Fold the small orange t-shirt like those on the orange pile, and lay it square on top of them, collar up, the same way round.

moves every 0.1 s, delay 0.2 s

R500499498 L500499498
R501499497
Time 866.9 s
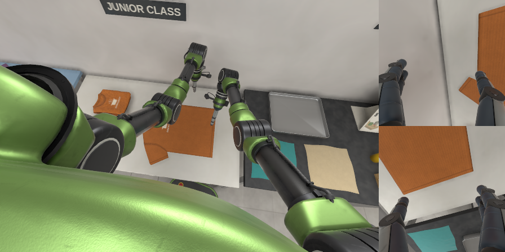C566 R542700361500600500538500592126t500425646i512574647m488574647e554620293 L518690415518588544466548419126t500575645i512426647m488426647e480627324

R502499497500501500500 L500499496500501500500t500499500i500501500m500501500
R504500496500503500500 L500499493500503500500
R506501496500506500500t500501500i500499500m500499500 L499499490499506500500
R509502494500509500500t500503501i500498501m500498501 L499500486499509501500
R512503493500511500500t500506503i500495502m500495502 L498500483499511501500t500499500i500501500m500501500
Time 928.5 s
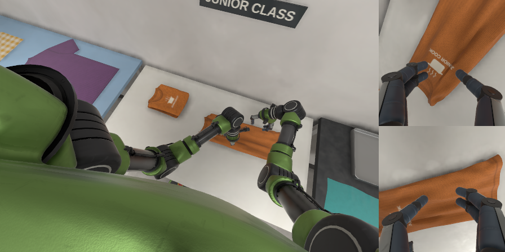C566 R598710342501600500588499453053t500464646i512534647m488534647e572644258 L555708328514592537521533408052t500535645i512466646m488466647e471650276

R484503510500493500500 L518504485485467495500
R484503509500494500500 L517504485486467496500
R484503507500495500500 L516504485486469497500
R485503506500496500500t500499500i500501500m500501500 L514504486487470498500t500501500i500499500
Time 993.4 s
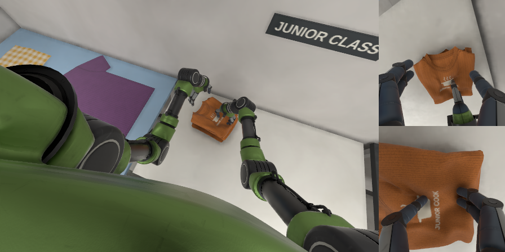C566 R554722363501600503585501447055t500463645i512536646m488536647e561646267 L516693382504600503581495558109t500564646i512438647m488438647e466652291

Re500526498 L499525499e500525500
Re500524498 L499523499e500523500
Re500521499 L500520500e500520501
Re500517500 L500516500e500516501
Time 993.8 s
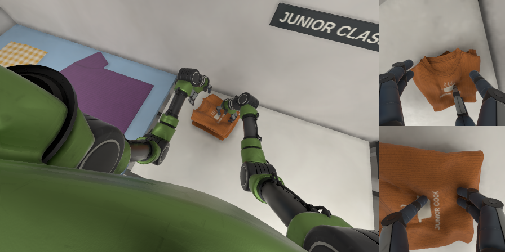C566 R557711361502600503584500447055t500463645i512536646m488536647e563645264 L519690381504600503582495557109t500564646i512438647m488438647e468650291

R500505498 L500511500e500511501
Ri500499501 L500506499
Rt500497500 L500503499
hold
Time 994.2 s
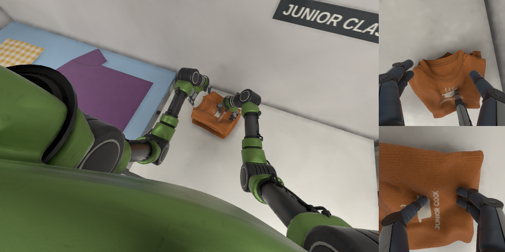C566 R551705365502600503584500446055t500463645i512536646m488536647e557645268 L513690385504600503582495557109t500564646i512438647m488438647e462650295

hold
R499505498i500499501
hold
Rt500498501
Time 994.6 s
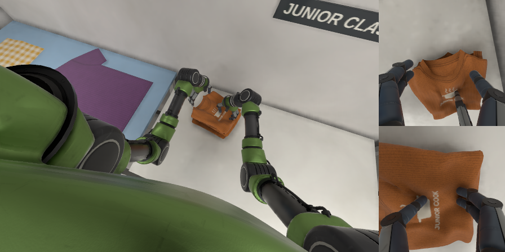C565 R553704366502600503584500446055t500463645i512536647m488535647e559644268 L515690385504600503582495557109t500564646i512438647m488438647e464649296

hold
Rm500501500
L501499500
L502499501
L504499503499500502500
L506498505498499503500
L509498507497499504500
Ri500498500 L511498508496499505500
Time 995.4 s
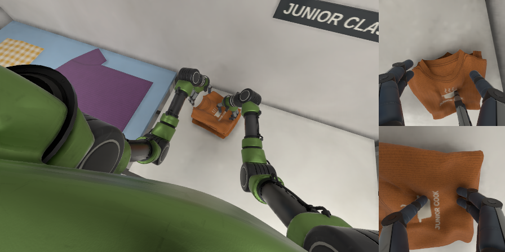C565 R553704366502600503584500446055t500463646i512536647m488536647e559644268 L516690385503600503582496557109t500564646i512438647m488438647e465649296

L514498510496499506500
L516498511495499506500
L516498512495499507500
Ri500499500 L516499512495499507500
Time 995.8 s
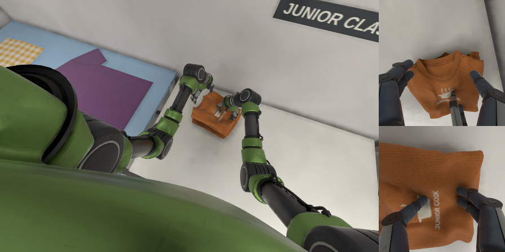C565 R553704366502600503584500446055t500463646i512536647m488536647e559644268 L519689388498600499582502558109t500564646i512438647m488438647e468646302

L515499512495499507500
L515500511495499507500
L515501511495499508500
L515503511494498508500
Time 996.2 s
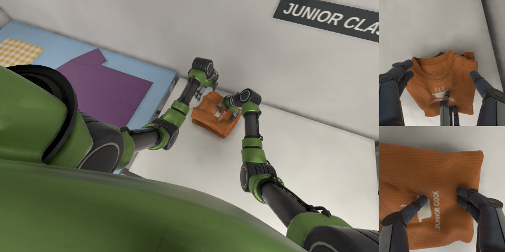C565 R553704366502600503584500446055t500463646i512536646m488536647e559644268 L524689392490599493580512558109t500564646i512438647m488438647e474641310

Rm500500499 L515505511494498508500
Rm500500499 L514507511494498508500
Rt500497500m500499500 L513509509495499507500
Rm500500501 L510511508496499506500
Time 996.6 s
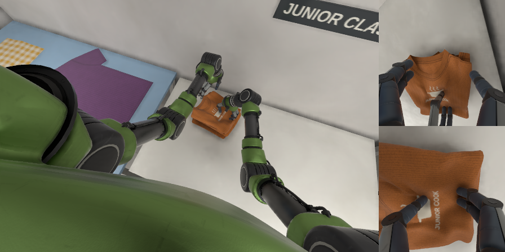C565 R553704365502600503584500446055t500463646i512536646m488536646e559644268 L528690395482597486578523558109t500564646i512438647m488438647e481635318

L506513505497500504500
L503514503498500503500
L501515501
L500514500
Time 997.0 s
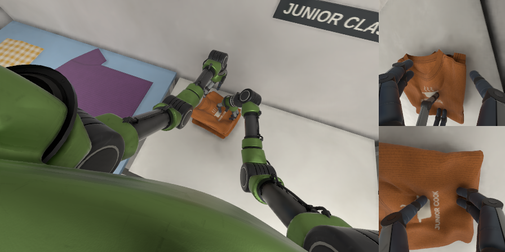C565 R553704365502600503584500446055t500463645i512535646m488535647e559644268 L532693398475595480575532558109t500564646i512438647m488438647e487627325

L500513499
Rt500497501i500499501 L500511500500500500500
L500508500
L500505500
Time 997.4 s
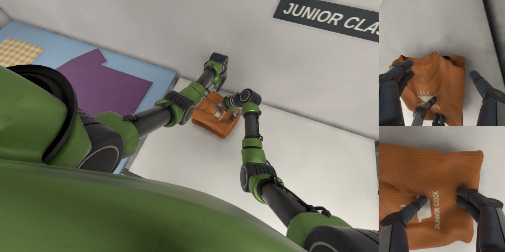C565 R553704365502600503584500446055t500463645i512535646m488535647e559644268 L532698398473594479575534557109t500564646i512438647m488438647e489624327

L499502499
L499501498
L498500497
L497500496
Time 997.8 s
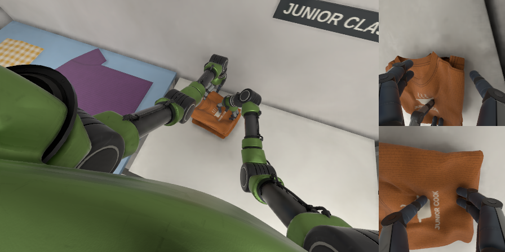C565 R553704365502600503584500446055t500463646i512535647m488535647e559644268 L532700399473594479575534557109t500564646i512438647m488438647e489623328

L496500494
L495500493
L494500492
L494500491
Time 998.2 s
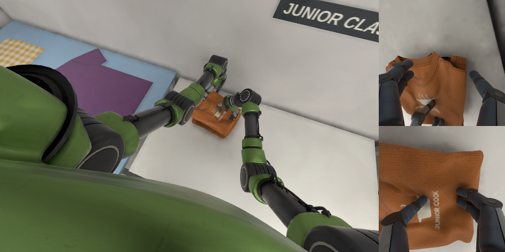C565 R553704365502600503584500446055t500463646i512535647m488535647e559644268 L532700398473594479575534557109t500564646i512438647m488438647e488625327

Rt500498500 L494500491
Rm500501499 L494500491
L495500492
Ri500499500 L494500491
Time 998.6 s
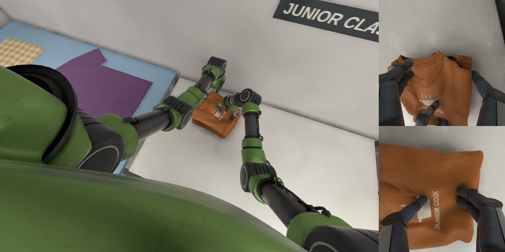C565 R553704365502600503584500446055t500463646i512535647m488535647e559644268 L530701395473594479575534557109t500564646i512438647m488438647e486628324

Ri500499500 L494499491
Ri500499500 L494499491
Ri500500501m500500501 L494499491
Rt500497501 L494500491
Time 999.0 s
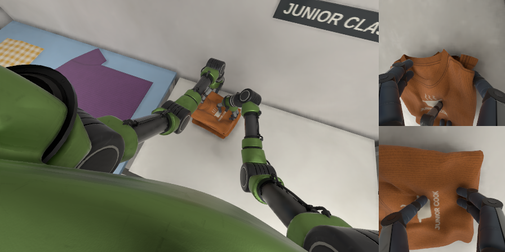C565 R553704365502600503584500446055t500463645i512536646m488536646e559644268 L528701393473594479575534557109t500564646i512438647m488438647e485631321

L494500490t500499500i500499499
L494501491
L495501492t500498500
L496501493499500501500t500497501
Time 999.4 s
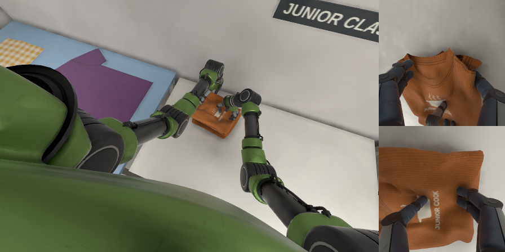C565 R553704365502600503584500446055t500463645i512536647m488536647e559644268 L527700390474594480575533558111t500565645i512438647m488438647e483634318

L497501494t500495501
Lt500496501
hold
L499500498
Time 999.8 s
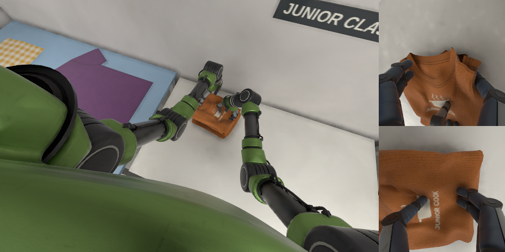C565 R553704365502600503584500446055t500463646i512535647m488536647e559644268 L526700388474594480575533558110t500565645i512437646m488438647e481636316

hold
L499500499
Ri500501500
Rt500498500
Lt500499501
Lt500500501
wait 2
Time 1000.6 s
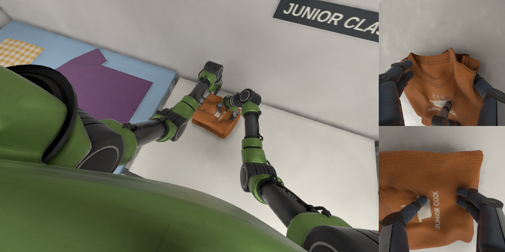C565 R553704365501600503584500447055t500463645i512535646m488535647e559644268 L525700388473594479575534557108t500563646i512437646m488438647e481636316

R500502498
R500500498
R500497498 Lt500501499
R500493498
R500489498 Lt500502499
R500484498
R500481499t500501500
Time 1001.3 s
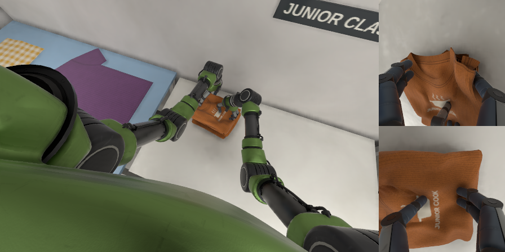C565 R553703365501600503585500447056t500462646i512536647m488536647e559644268 L525700388473594479575534557108t500563646i512437646m488438647e481636315

R502480498501500501500t500499500i500502500m500502500
R507480498503500502500
R512481496505499504500t500497500i500504500m500504500
R516482495507499506500i500503500
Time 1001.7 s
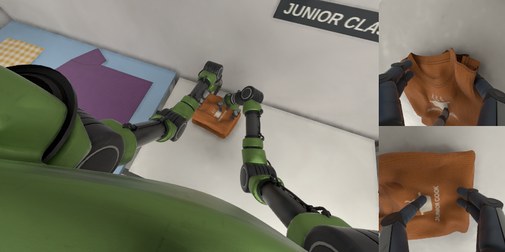C565 R553698365501600503585500447057t500462646i512536647m488536647e559644267 L525700387473594479575534557109t500563646i512437646m488438647e481636315

R520484494509499507500t500496500i500504500m500504500 Lt500502499
R521487494509499507500m500503500
R521490494509499507500t500497500i500504500m500504500
R521493494508499508500t500498500 Lt500501500
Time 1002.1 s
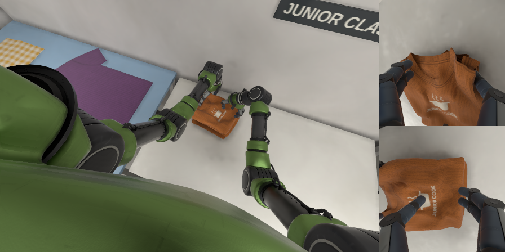C565 R558692364496599510585509448064t500459646i512540647m488539647e561646264 L525700387473594479575534557109t500564645i512437646m488438647e481636315

R521494495508499508500t500497500i500504500m500504500
R522495495507500508500
R522496494507500508500t500496500i500503500m500504500
R523497494508500508500
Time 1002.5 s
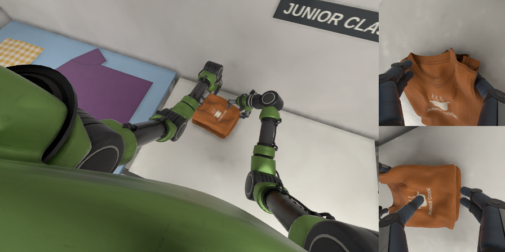C565 R564689362487597519584521450070t500456646i512543647m488543647e564647260 L525700387473594479574534557110t500564645i512437646m488438647e481636315

R523498494508500508500t500497500i500503500m500503500
R522498494508500508500
R520498495507500507500t500498500i500503500m500502500
R517498496505500506500
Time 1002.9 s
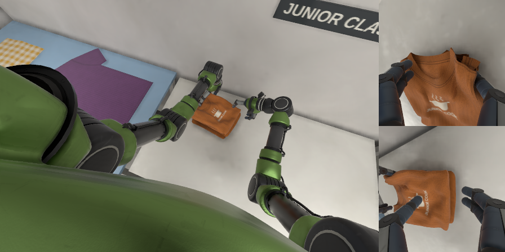C565 R571688361478594527582532452077t500452646i512546647m488547647e566648257 L525700387473594479574534557110t500564645i512437646m488438647e481636315

R513499496504500505500i500501500 Lt500500501
R509500497
R506500498502500502500
hold
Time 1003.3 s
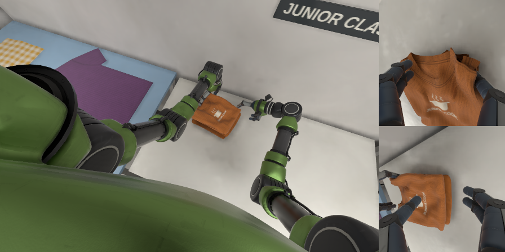C565 R577688360472590533579541455081t500451646i512548647m488548647e569648256 L525700387473594479574534557110t500564645i512437646m488438647e481636315

hold
hold
L499500498
Lt500500499
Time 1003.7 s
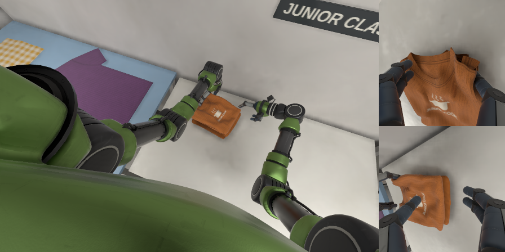C565 R579688360470589534578544455081t500451646i512548647m488548647e569648256 L525700387473594479575534558110t500564646i512437646m488438647e481636315

R499499499 L498500497
L497500496
L497500495
L497500495
L497500495
L497500496
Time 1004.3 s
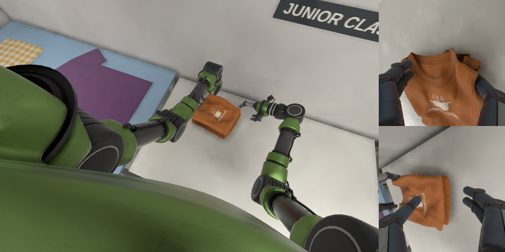C566 R577691355470589534578544455081t500451646i512548647m488548647e567651251 L523703383473594479575534557110t500565645i512437646m488438647e479640310

L497500496t500498501
hold
hold
Lt500498501
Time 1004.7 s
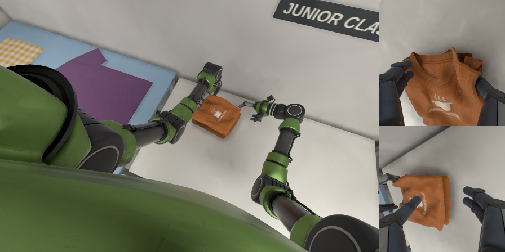C565 R579688359470589534578544455081t500451646i512548647m488548647e569648255 L524700386473594479575534558111t500565645i512437646m488438647e480638313

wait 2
Lt500498500
L500501500t500497500
L501500501
L502500503
L503499505
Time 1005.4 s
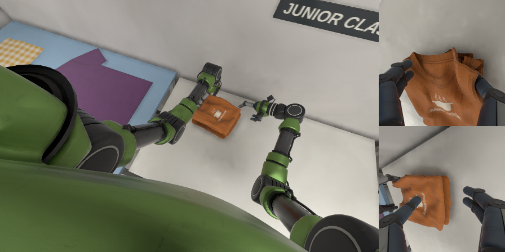C565 R579688359470589534578544455081t500451646i512548647m488548647e569648255 L524700385473594479575534558109t500564645i512437646m488438647e480638313

L504499507
L505498510t500501500
L506497511t500502500
L506495512
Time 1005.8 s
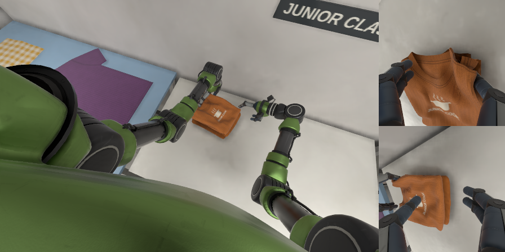C565 R579688360470589534578544455081t500451646i512548647m488548647e569648256 L525701387473594479575534557107t500561646i512437646m488438647e481636315

L506494513501500499500t500502500
L505492513
L504491512502500498500
L502489509
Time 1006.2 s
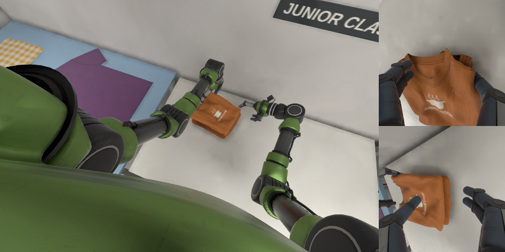C566 R577691355470589534578544455081t500451646i512548647m488548647e567651251 L525703387473594479575534557109t500563646i512437646m488438647e481636315

L500487506502500498500
L498485504
L496484503501500498500
L494484503501500498500
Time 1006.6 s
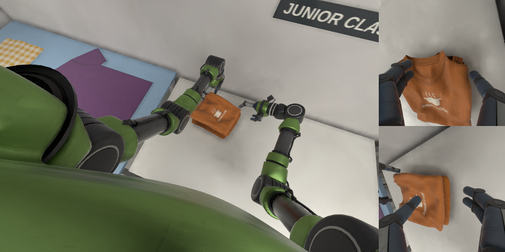C566 R577691355470589534578544455081t500451646i512548647m488548647e567651251 L526700390475595481575532558109t500564646i512437646m488438647e482634317

L494484502
L493484502501500499500
L493485501501500499500
L493485500501500499500
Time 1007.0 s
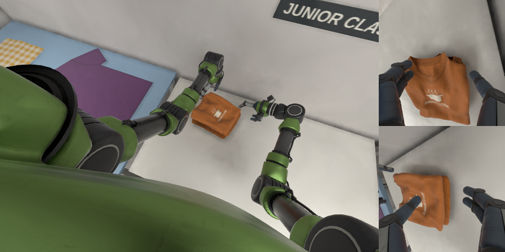C566 R577691355470589534578544455081t500451646i512548647m488548647e567651251 L525695392477596482576530558109t500564646i512437646m488438647e481635317

L493485499501500498500
L492485499
L491485499501500498500
L491486499501500499500
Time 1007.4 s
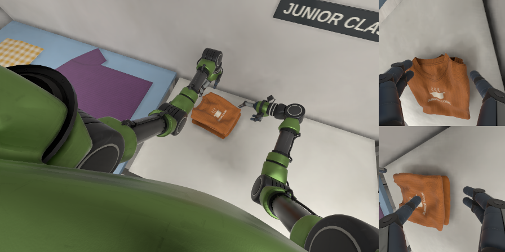C566 R577691355470589534578544455081t500451646i512548647m488548647e567651251 L523690392478596483576528558109t500564646i512437646m488438647e479636316

L491487498501500499500
L492488498
L493489498501500499500
L494491498
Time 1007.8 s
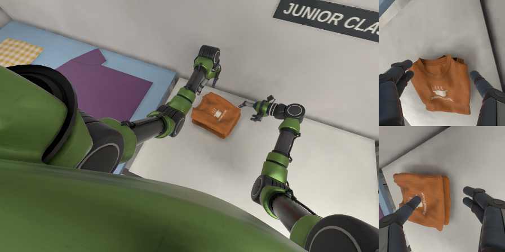C566 R577691355470589534578544455081t500451646i512548647m488548647e567651251 L521686392480597484577526559109t500564646i512437646m488438647e477638315

L495493498
L496495498
L497496498
hold
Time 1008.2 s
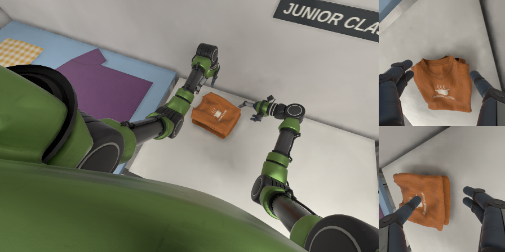C566 R577691355470589534578544455081t500451646i512548647m488548647e567651251 L519683392480597485577525559109t500564646i512437646m488438647e476639314

hold
L499499499
hold
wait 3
L499499499
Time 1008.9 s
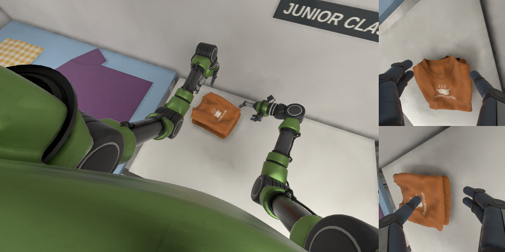C566 R577691355470589534578544455081t500451646i512548647m488548647e567651251 L518682391480597485577525559109t500564646i512437646m488438647e476639314

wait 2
R499500499t500499500i500501500m500501500
R499501500501501501500t500498500i500502500m500502500
R499504500502501502500
R499506501502501503500t500497500i500503500m500503500
R499509501503500504500
R499511503504500505500t500497500i500503500m500503500
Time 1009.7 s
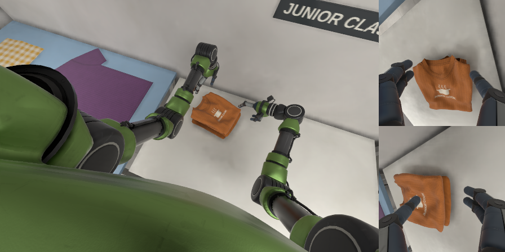C566 R577692356469588536577545455084t500449646i512550647m488550647e567651251 L518682391480597485577525559109t500564646i512437646m488438647e476639314

R498513503505501505500
R497514504505501505500t500497500i500503500m500503500
R496514504504501505500
R496514505504501505500t500497500i500503500m500504500
